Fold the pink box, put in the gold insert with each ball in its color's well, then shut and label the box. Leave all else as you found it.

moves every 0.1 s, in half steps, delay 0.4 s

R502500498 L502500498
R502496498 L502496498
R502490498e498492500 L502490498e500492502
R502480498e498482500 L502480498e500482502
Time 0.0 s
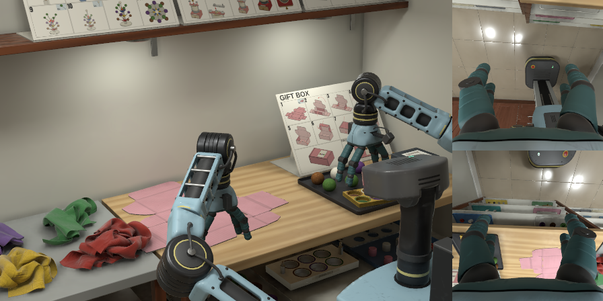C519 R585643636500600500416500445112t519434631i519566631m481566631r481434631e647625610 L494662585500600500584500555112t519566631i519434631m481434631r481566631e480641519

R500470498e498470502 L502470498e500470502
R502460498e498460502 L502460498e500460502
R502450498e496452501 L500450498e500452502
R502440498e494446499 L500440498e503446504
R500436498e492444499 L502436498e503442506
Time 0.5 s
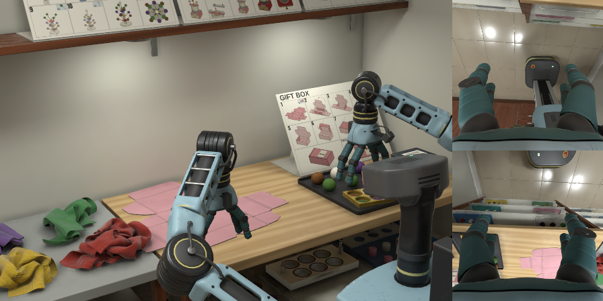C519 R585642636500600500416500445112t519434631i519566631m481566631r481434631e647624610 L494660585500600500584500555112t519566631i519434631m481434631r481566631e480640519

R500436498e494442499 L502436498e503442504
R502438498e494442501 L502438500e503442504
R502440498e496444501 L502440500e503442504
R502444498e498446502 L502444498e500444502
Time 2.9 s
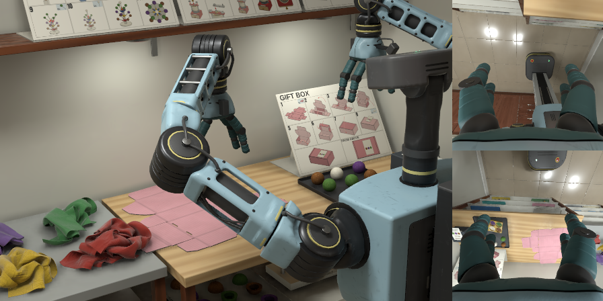C519 R585590636500600500416500445112t519434631i519566631m481566631r481434631e646572609 L494609585500600500584500555112t519566631i519434631m481434631r481566631e480588519

R502448498e498446502 L502448498e500448502
R502456498e503450504 L502456498e496450499
R502466498e503458506 L502466498e496460499
R502478498e503472504 L502478498e498474500
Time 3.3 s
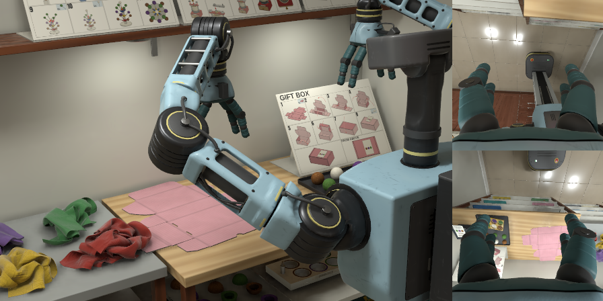C519 R585580636500600500416500445112t519434631i519566631m481566631r481434631e646563609 L494598585500600500584500555112t519566631i519434631m481434631r481566631e480579519

hold
hold
hold
hold
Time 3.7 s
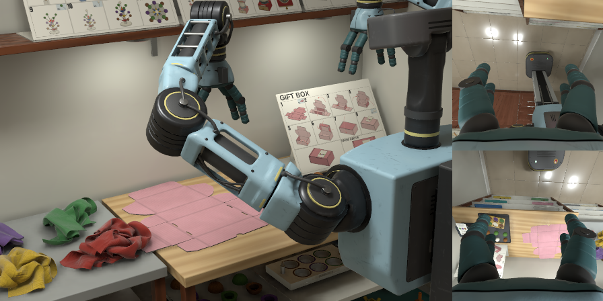C519 R585573636500600500417500445112t519434631i519566631m481566631r481434631e647554610 L494591585500600500584500555112t519566631i519434631m481434631r481566631e480571519

B504499500
B512495499
B522491498
B531487496
B540484495
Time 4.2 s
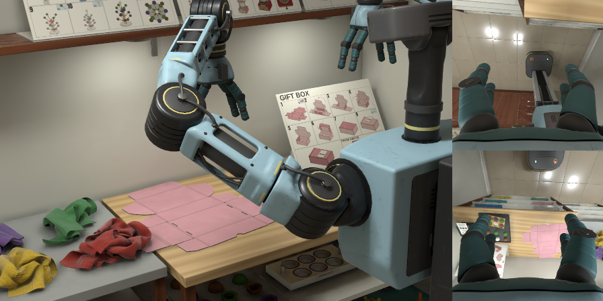C519 R585571636500600500416500445112t519434631i519566631m481566631r481434631e647553610 L494590585500600500584500555112t519566631i519434631m481434631r481566631e480569519

B547481495
B552480495
B554478494
B555478494
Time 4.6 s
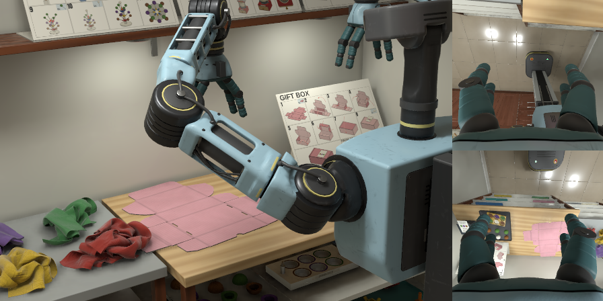C519 R584571643500600500416500445112t519434631i519566631m481566631r481434631e646553618 L493590593500600500584500554112t519566631i519434631m481434631r481566631e478570528

B554478494
B550480495
R501498496 B545482495
B538485496
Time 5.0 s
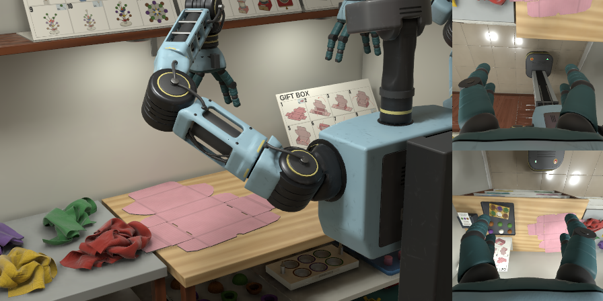C519 R581571666500600500415500447112t519434631i519566631m481566631r481434631e643553638 L490590618500600500585500553112t519566631i519434631m481434631r481566631e474569551

B530488497
B520492498
hold
hold
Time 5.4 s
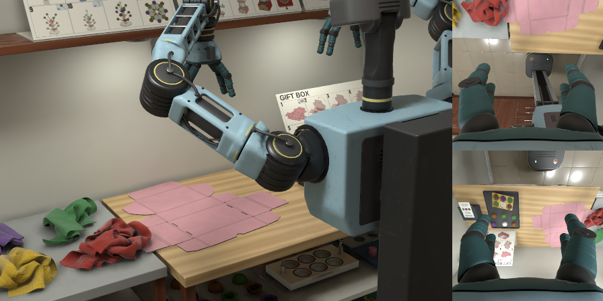C519 R579572689500600500415500448112t519434631i519566631m481566631r481434631e641553659 L487590642500600499586500552112t519566631i519434631m481434631r481566631e470569575

hold
hold
hold
hold
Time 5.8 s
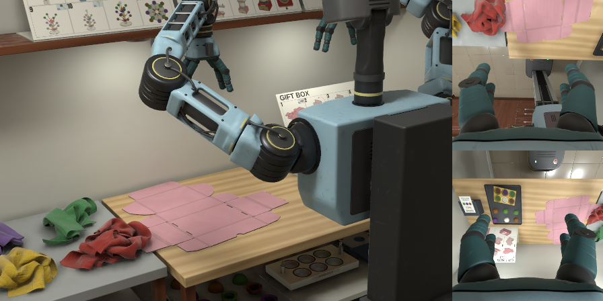C519 R579572699500600500414500449112t519434631i519566631m481566631r481434631e640553669 L486590652500600499586500551112t519566631i519434631m481434631r481566631e468569585

hold
hold
hold
hold
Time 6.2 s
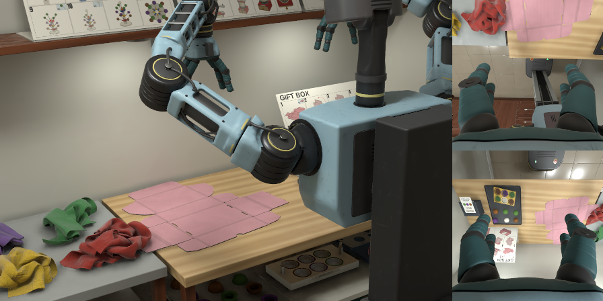C519 R579571697500600500414500449112t519434631i519566631m481566631r481434631e640553668 L486589650500600500586500551112t519566631i519434631m481434631r481566631e469569585

hold
hold
hold
Lt500503499i500497499m500497499r500503499
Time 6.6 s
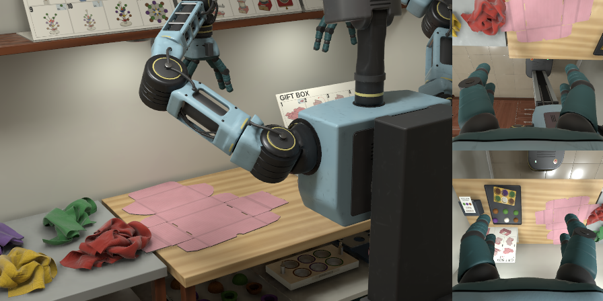C519 R579571698500600500414500449112t519434631i519566631m481566631r481434631e640553669 L486590651500600500586500551112t519566631i519434631m481434631r481566631e469569585

Lt500512494i500488494m500488494r500512494
Lt500521487i500478487m500478487r500522487
Lt500523484i500476484m500476484r500524484
Lt500517488i500482487m500482487r500518487
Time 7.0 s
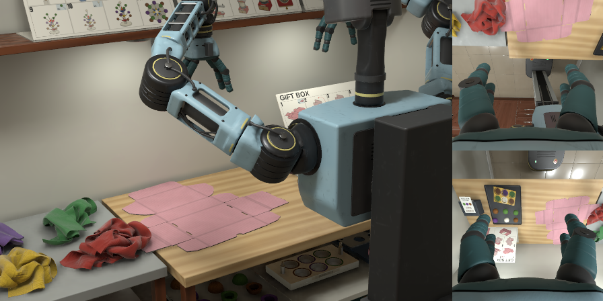C519 R579571698500600500414500449112t519434631i519566631m481566631r481434631e640553669 L486590651500600500586500551112t519566631i519434631m481434631r481566631e469569585

hold
hold
hold
hold
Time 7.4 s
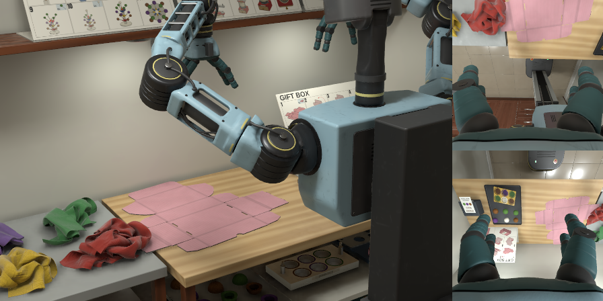C519 R579571697500600500414500449112t519434631i519566631m481566631r481434631e640553669 L486590651500600500586500551112t519586619i519415621m481415621r481585621e469569585

Rt500496498i500504498m500504498r500496498
Rt500488494i500513494m500513494r500487494
Rt500479487i500522487m500522487r500478487
Rt500477485i500524484m500524484r500476484
Rt500484488i500517487m500517487r500483487
